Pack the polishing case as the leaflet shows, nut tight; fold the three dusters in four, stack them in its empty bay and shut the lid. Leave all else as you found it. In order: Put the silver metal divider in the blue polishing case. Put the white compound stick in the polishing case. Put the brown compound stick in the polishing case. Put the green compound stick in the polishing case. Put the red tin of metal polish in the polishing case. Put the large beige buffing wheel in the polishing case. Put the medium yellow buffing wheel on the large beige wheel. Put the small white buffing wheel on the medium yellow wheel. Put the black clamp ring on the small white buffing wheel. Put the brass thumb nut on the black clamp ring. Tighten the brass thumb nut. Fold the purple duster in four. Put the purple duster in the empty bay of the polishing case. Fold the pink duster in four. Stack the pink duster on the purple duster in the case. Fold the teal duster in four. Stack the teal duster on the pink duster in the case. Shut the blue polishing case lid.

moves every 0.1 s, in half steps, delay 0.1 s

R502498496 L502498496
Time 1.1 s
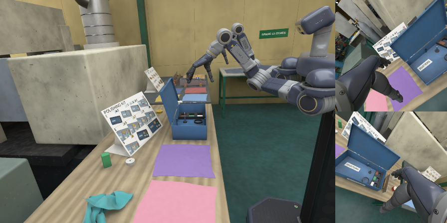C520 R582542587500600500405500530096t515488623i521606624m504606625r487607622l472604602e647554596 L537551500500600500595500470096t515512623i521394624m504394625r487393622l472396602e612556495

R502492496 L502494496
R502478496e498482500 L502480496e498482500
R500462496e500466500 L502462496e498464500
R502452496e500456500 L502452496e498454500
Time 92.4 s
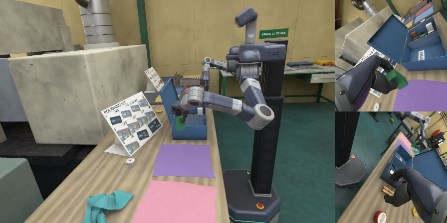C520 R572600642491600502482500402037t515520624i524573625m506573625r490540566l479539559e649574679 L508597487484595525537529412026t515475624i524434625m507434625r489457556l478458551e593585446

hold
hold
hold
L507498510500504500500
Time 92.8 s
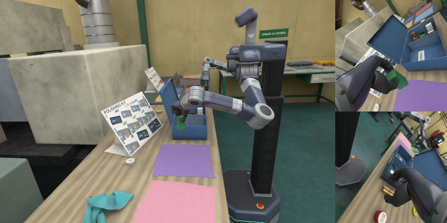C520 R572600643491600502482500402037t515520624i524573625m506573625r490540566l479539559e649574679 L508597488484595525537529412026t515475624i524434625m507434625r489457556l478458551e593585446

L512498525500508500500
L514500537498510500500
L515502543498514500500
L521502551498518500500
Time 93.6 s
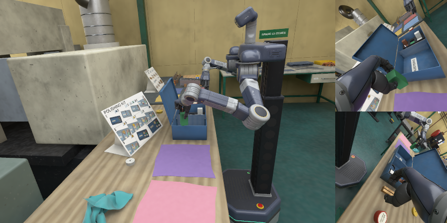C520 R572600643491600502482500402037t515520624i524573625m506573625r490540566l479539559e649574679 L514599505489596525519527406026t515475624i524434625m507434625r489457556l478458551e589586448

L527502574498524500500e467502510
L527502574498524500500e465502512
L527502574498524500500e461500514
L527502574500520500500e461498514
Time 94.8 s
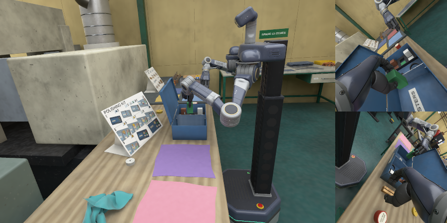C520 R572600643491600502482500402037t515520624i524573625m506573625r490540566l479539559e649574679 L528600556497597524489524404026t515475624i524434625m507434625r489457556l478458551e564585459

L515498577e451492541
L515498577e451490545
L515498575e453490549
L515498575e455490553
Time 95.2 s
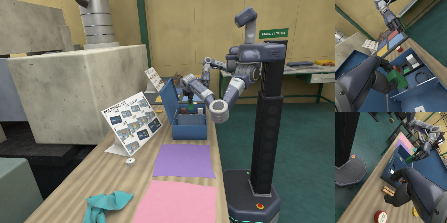C520 R572600643491600502482500402037t515520624i524573625m506573625r490540566l479539559e649574679 L531600573497597524489524404026t515476624i524434625m507434625r489457556l478458551e553583468

L515498575502500500500e458492557
L515496577e460490560
L515496575e462486564
L515500573e468490564
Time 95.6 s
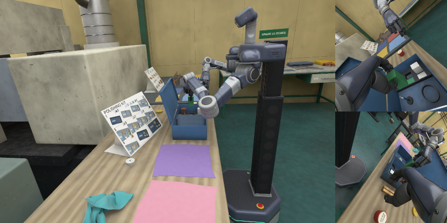C520 R572600643491600502482500402037t515520624i524573625m506573625r490540566l479539559e649574679 L533600590497597525489524404026t515476624i524434625m507434625r489457556l478458551e543581481

L514504569e474492560
L513518555e485500547
L510536537
L505552516t500483496m499507498
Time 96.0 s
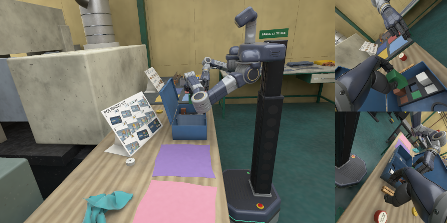C520 R572600643491600502482500402037t515520624i524573625m506573625r490540566l479539559e649574679 L536602606497597525489524404026t515475624i524434625m507434625r489457556l478458551e537579493

L502558502
L502556496
L502548496
L502538498
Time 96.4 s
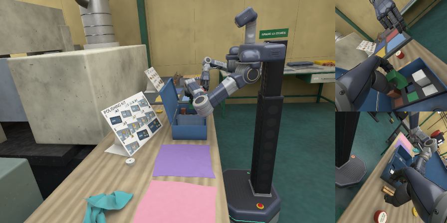C520 R572600643491600502482500402037t515520624i524573625m506573625r490540566l479539559e649574679 L537614608497597525489525404026t514475624i524434625m506434625r489457556l478458551e540586495

L502528498e504506500
L502514498e500498500
hold
hold
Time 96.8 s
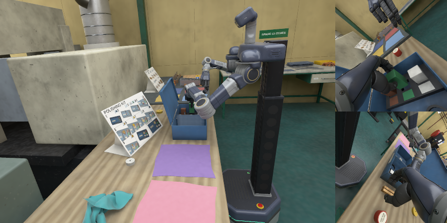C520 R572600643491600502482500402037t515520624i524573625m506573625r490540566l479539559e649574679 L537621608497597525489525404026t514475624i524434625m506434625r489457556l478458551e542588494

hold
hold
hold
L500498496
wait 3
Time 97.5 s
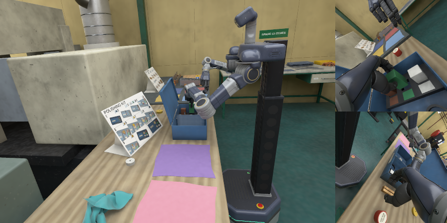C520 R572600643491600502482500402037t515520624i524573625m506573625r490540566l479539559e649574679 L536621608497597525489525404026t514475624i524434625m506434625r489457556l478458551e542588494

L502498496
L502498496502502500500t502483495i499508497
L502498494504502502500
L502500494
L504500494504502502500
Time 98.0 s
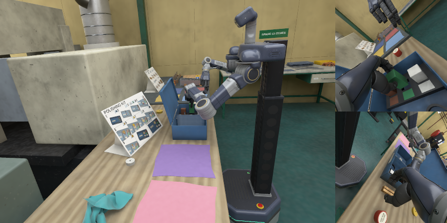C520 R572600643491600502482500402037t515520624i524573625m506573625r490540566l479539559e649574679 L536621607496596527488526404026t514475624i524434625m506434625r489457556l478458551e543589493

L504500496506502502500
L502500494508502503500
L502500494508502505500
L505502492506502504500
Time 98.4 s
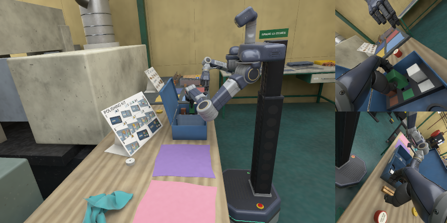C520 R572600643491600502482500402037t515520624i524573625m506573625r490540566l479539559e649574679 L537622607495595531486530406026t515475624i524434625m506434625r489457556l478458551e545591491

L505502492506504502500
L502502494506504502500
L502502494506502502500
L502500494506502502500
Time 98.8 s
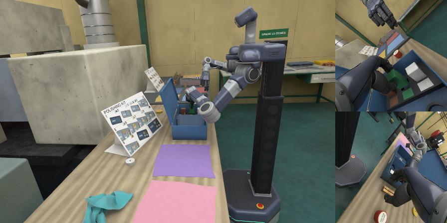C520 R572600643491600502482500402037t515520624i524573625m506573625r490540566l479539559e649574679 L537623606493593535483534407026t515475624i524434625m506434625r489457556l478458551e547593489

L502500496
L502500496504500502500
L502500496
hold
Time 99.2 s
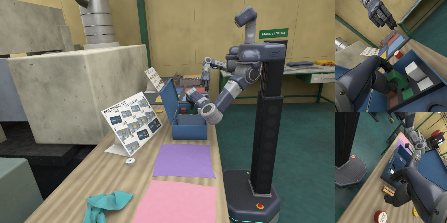C520 R572600643491600502482500402037t515520624i524573625m506573625r490540566l479539559e649574679 L537623606492592538482536409026t515475624i524434625m506434625r489457556l478458551e549595488

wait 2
L502498498500502500500
hold
L500500498
hold
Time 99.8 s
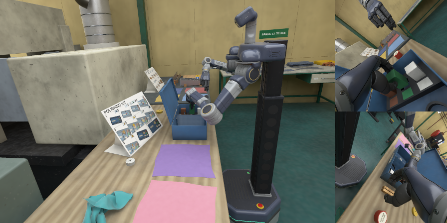C520 R572600643491600502482500402037t515520624i524573625m506573625r490540566l479539559e649574679 L537623606492592538481536409026t515475624i524434625m506434625r489457556l478458551e549595488

L500500498
L500502498
L502504498
L502504498
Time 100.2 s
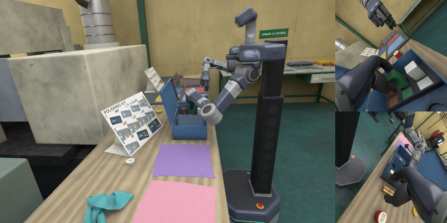C520 R572600643491600502482500402037t515520624i524573625m506573625r490540566l479539559e649574679 L537624606493592538482536409026t515475624i524434625m506434625r489457556l478458551e549595488

L502502496
L504500494
L504500494
L504502496
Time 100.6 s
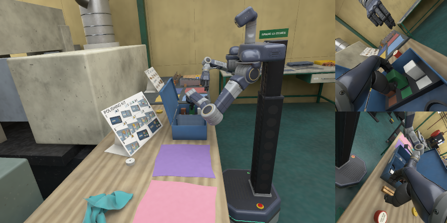C520 R572600643491600502482500402037t515520624i524573625m506573625r490540566l479539559e649574679 L537625606493592538481536409026t515475624i524434625m506434625r489457556l478458551e550596488

L502502496
L502502496
L502502498
L502502498
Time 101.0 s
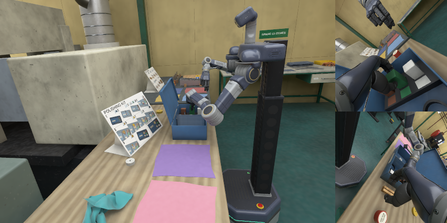C520 R572600643491600502482500402037t515520624i524573625m506573625r490540566l479539559e649574679 L537625605493592538482536409026t515475624i524434625m506434625r489457556l478458551e551596487

L502502498
hold
hold
hold
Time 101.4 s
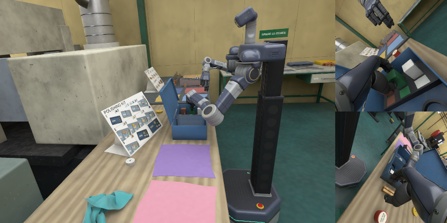C520 R572600643491600502482500402037t515520624i524573625m506573625r490540566l479539559e649574679 L537626606493592538482536409026t515475624i524434625m506434625r489457556l478458551e551597488

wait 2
L500498498
L500500498498502500500
L500500500
L500500500496500498500t501483496m500508497
L500500500
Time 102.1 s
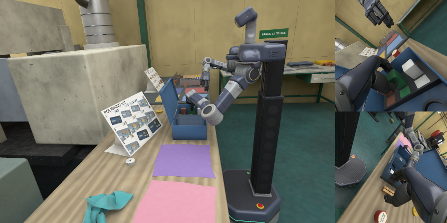C520 R572600643491600502482500402037t515520624i524573625m506573625r490540566l479539559e649574679 L537626606493592538481536409026t515475624i524434625m506434625r489457556l478458551e550596488

L500500502496500498500
L500500502494500498500
L500498502
L500500502496500500500
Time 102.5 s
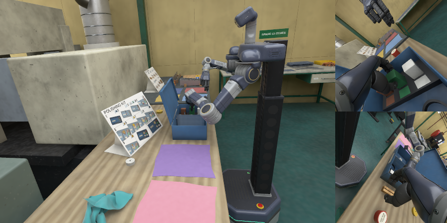C520 R572600643491600502482500402037t515520624i524573625m506573625r490540566l479539559e649574679 L537627606495594534482533407026t515476624i524435625m506434625r489457556l478458551e548595490

L500504500
L500506498498500500500
L502508498
L502510498
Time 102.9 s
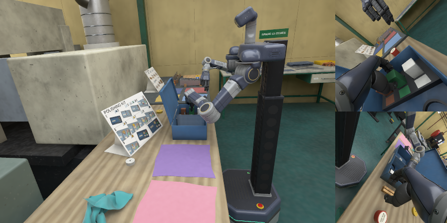C520 R572600643491600502482500402037t515520624i524573625m506573625r490540566l479539559e649574679 L536628607495595532482531407026t515476624i524435625m506434625r489457556l478458551e547594491

L502508498
L502506498
L502504498
L502504498
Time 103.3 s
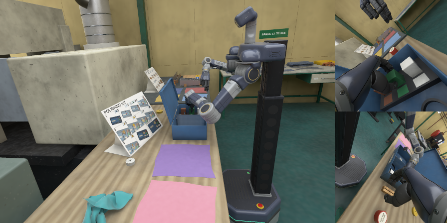C520 R572600643491600502482500402037t515520624i524573625m506573625r490540566l479539559e649574679 L537630607496595532482530407026t515476624i524435625m506434625r489457556l478458551e548595491

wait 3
Lt501491498i499504499m500504498
Lt500501500i500501500m500501500
Lt500502500i500499500m500499500
Lt500503500i500497500m500497500
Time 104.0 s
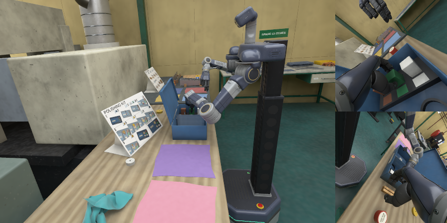C520 R572600643491600502482500402037t515520624i524573625m506573625r490540566l479539559e649574679 L537631607495595532482530407028t514477624i523434625m506434625r489457556l478458551e548595492

Lt500503500i500496500m500496500
hold
Lt500501500
hold
